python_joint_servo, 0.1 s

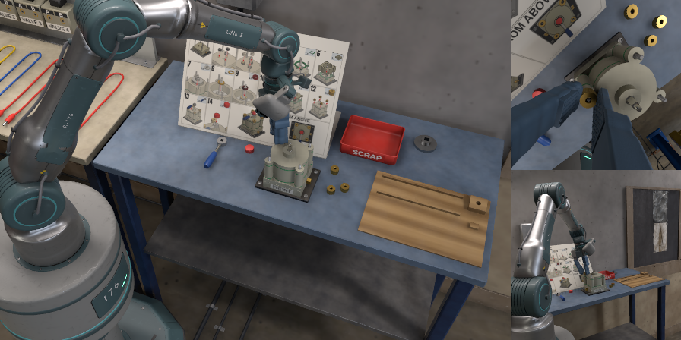R joints -49 31 90 -13 63 -159, 445 401 111, 12 -17 -98, 56 -81 20, 19. Torso joints 110. Base. Camera 730 -507 1055, -24 62 -75, 94 35 -1
arm.servo_j([-0.852, 0.542, 1.567, -0.224, 1.092, -2.783])
arm.gripper.move(0.019)
torso.move(0.110)
base.move(0.000, 0.000, 0.000)

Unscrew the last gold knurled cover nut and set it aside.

arm.servo_j([-0.852, 0.549, 1.560, -0.224, 1.095, -2.775])
arm.gripper.move(0.029)
